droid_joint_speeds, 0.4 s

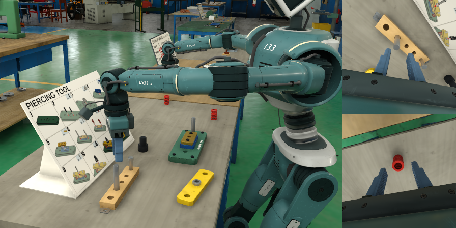R joints 80 79 -90 74 -89 80 -79, 422 -569 74, -1 0 -100, -97 26 1, 53. L joints 97 37 -105 69 99 -82 46, 573 264 126, -1 1 -100, 26 -97 -1, 34. Torso joints 435. Base. Camera 457 1170 574, -3 -94 -34, -100 2 3

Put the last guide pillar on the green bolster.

[0.00, 0.00, 0.00, 0.00, 0.00, 0.00, 0.00, 0.52, -0.03, -0.01, 0.01, -0.09, 0.00, 0.00, -0.08, 0.69, 0.000, 0.000, 0.000, 0.000]
